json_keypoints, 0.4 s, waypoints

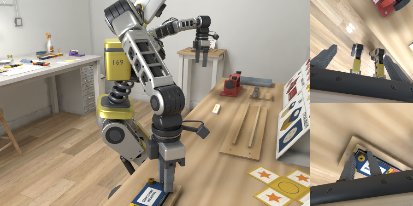R 20 -686 39, 0 0 -100, 16 -99 0, 29. L 375 150 167, 0 0 -100, 0 -100 0, 110. Base. Camera -98 -1232 435, 15 93 -33, 99 -16 1
{"right": {"points": [19.6, -685.6, 159.1, 16.0, -661.8, 39.1, 23.6, -709.7, 39.1]}, "left": {"points": [375.2, 149.6, 287.3, 375.3, 84.6, 167.3, 375.1, 214.6, 167.3]}, "base": [0.0, 0.0, 0.000]}

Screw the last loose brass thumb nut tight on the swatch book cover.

{"right": {"points": [17.4, -688.5, 196.3, 13.7, -664.7, 76.3, 21.3, -712.6, 76.3]}, "left": {"points": [375.2, 149.7, 287.4, 375.3, 84.6, 167.4, 375.1, 214.6, 167.4]}}
